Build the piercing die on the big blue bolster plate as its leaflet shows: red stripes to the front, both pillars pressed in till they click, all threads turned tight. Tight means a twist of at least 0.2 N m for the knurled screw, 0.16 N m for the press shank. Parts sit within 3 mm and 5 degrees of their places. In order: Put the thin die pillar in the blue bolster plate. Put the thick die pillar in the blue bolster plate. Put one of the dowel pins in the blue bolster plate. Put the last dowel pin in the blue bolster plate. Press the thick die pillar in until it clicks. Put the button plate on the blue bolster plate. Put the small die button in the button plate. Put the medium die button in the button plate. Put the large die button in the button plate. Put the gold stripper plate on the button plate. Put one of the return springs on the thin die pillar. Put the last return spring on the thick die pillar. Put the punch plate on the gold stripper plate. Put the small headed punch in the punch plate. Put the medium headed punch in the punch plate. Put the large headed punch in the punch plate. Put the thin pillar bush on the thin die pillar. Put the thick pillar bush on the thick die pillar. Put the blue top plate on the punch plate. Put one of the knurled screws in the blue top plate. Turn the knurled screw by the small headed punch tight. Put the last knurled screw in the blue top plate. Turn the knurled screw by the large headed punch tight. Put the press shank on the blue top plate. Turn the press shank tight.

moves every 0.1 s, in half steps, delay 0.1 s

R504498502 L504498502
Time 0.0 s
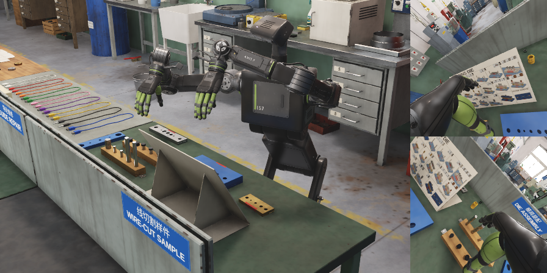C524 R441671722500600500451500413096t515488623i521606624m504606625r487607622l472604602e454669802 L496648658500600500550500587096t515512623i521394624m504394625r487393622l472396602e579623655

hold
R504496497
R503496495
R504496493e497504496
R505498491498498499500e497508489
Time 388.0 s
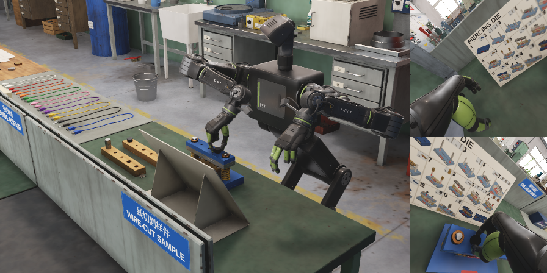C524 R507693669500600500402500480011t514528624i515563626m507545563r490542556l478542551e486631735 L559676603500600500578500563068t515495624i524412626m506411625r490460566l479461559e649654630

R500498502500584500500
R500498502500566500500
R500496502502540500500
hold
hold
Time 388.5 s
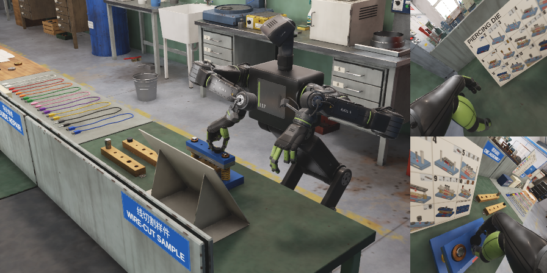C524 R507693669499600500404499529011t513528624i515563626m507545563r490542556l478542551e493635726 L559676603500600500578500563068t515495624i524412626m506411625r490460566l479461559e649654630

R500498504500500500500
hold
hold
Rt504513497i501491497r500501500
hold
Rt502506499i500496499
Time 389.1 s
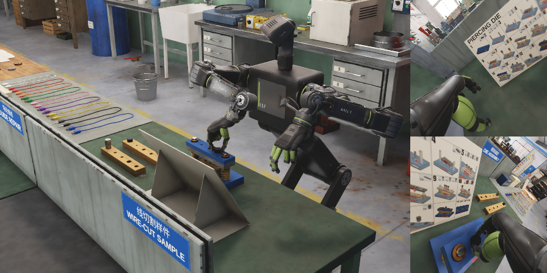C524 R507693669499600500404499529011t514528624i515563625m507545563r490543556l478542551e492635727 L559676603500600500578500563068t515495624i524412626m506411625r490460566l479461559e649654630

R498496500500500498500t500499500i500500501r500499500
R498496500500486498500t500498500i500502500
R500498502500464498500t500496500i500504500
R500498504500438498500t501495500i500507500m500499503r500499502l500499502
R500498504500418498500t501495500i500505500m500498505r500499504l500499503
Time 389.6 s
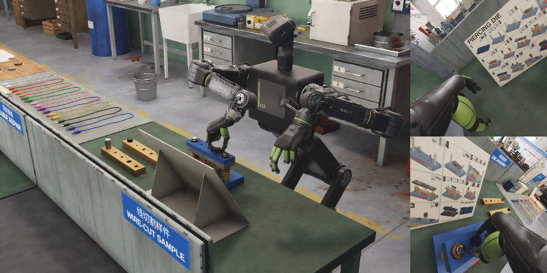C524 R507693668500600500400500503018t514523624i515568626m507545563r490542556l478542551e488634731 L559676602500600500578500563068t515495624i524412626m506411625r490460566l479461559e649654630

R502498504502406498500t501499500m499498507l501498506e452488558
R502500504502402500500t501501500m499500506r500499506l501499503
R502500504500402500500m500501506
R502500502500402498500r500500504l500500502e449518574
R500498502500404498500m500500502r500500502
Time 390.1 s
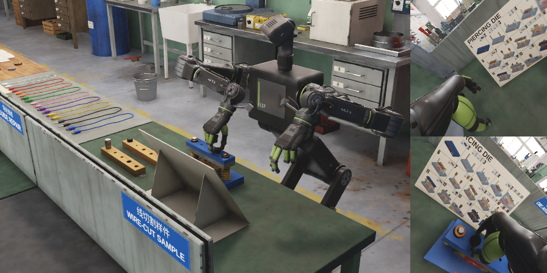C524 R507694669500600501437500422020t515522624i515571626m507543573r490540564l478540556e475634749 L559676603500600500578500563068t515495624i524412626m506411625r490460566l479461559e649654630

R500498504500404498500m500500501r500500502
R502498504498408498500l500500502e471524554
R500498502498414498500e480516540
R500498502500420498500
R500498500500422498500l501499501
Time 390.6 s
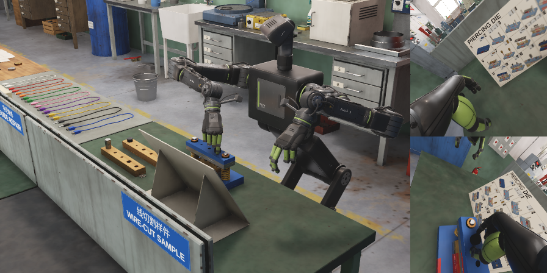C524 R507693669499600500517501401020t515522624i515571626m507543574r490540566l478540559e468641761 L559676603500600500578500563068t515495624i524412626m506411625r490460566l479461559e649654630

R500498502500422498500e495542493
R500498504500418498500
R500498502500414498500e510540461
R500498502500410500500
R502496502498404500500
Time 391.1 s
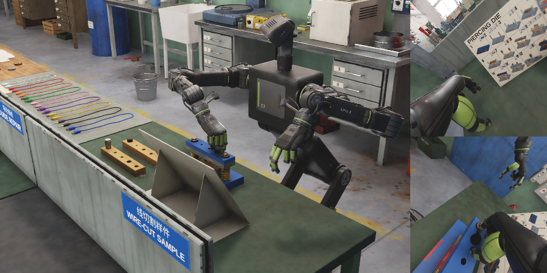C524 R507693669500600501576500435020t515522624i515571626m507543574r490540566l479539560e468650757 L559676603500600500578500563068t515495624i524412626m506411625r490460566l479461559e649654630

R502498502498402500500
R500498502500402500500e552500417
R500498504500410502500
R500496502500426502500
R500500504500450502500
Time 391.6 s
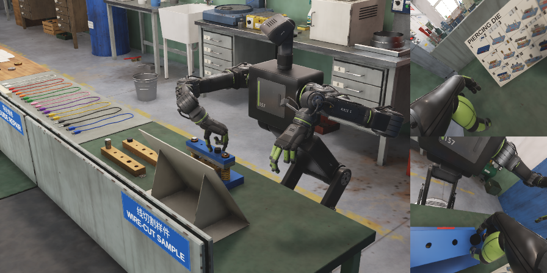C524 R507693669501600500597499522020t515522624i515571626m507543574r490540566l479539560e481654733 L559676602500600500578500563068t515495624i524412626m506411625r490460566l479461559e649654630

R500498504500478502500
hold
hold
hold
Rt500505500i500494500
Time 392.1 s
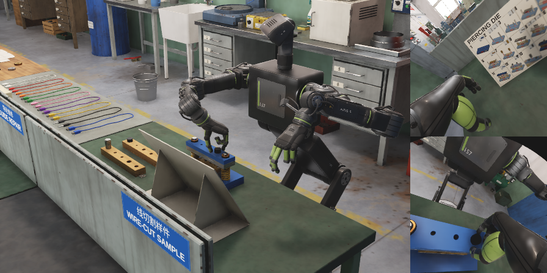C524 R507693669501600500595499532020t515522624i515571626m507543574r490540566l479539560e483654731 L559676603500600500578500563068t515495624i524412626m506411625r490460566l479461559e649654630

hold
Rt500505500i500493500
R500498504500502502500t500504500i500498499
Rt500504500
R500500504500504502500t500499500i500496499
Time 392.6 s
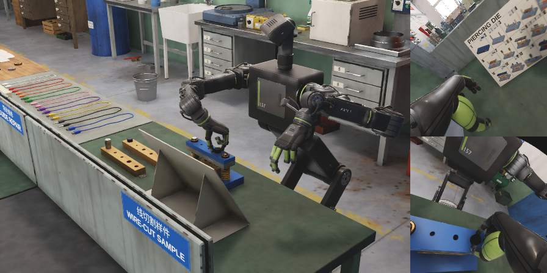C524 R507693669500600500595500531012t515529625i515567626m507544574r490540566l479539560e483653731 L559676603500600500578500563068t515495624i524412626m506411625r490460566l479461559e649654630

R500500504500524500500t501503499i501491499l500500499
R500498504500546500500t501507498i502487497m500500497r500500497l500500498
R500498504500570500500t501512497i502486496l501500497e457500556
R498500502498590500500t501511497m500500497r500500497
R498498504498598500500m500500497r500500497l501501497
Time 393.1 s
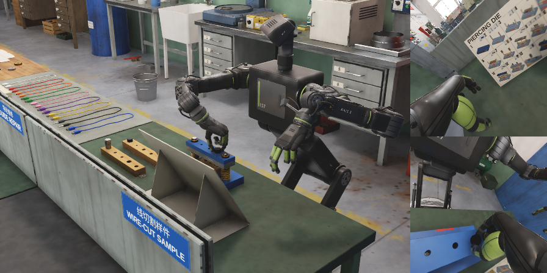C524 R507694669499600501600501490010t515529624i515565626m507544571r490540563l479539557e477654739 L559677603500600500578500563068t515495624i524412626m506411625r490460566l479461559e649654630

R498498504498600500500m500500497r500500497e461478577
R498500502498598500500m500500497r500500497l500500498
R498498502498594500500t502510497m500500497r500500497l500500498e482446559
R498498502498588500500
R498500502498582500500m500500497r500501498l500501498
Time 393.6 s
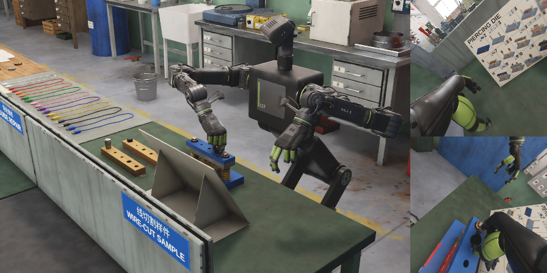C524 R507693669499600501554501416010t515529624i515565625m507544567r490540559l479540554e468647758 L559676603500600500578500563068t515495624i524412626m506411625r490460566l479461559e649655630

R498498504498578500500e513434509
R500498504498576502500e515454495
R500500504498576502500m500501498r500501499l500501499e510490481
R498498504498582500500
R498498502500592500500
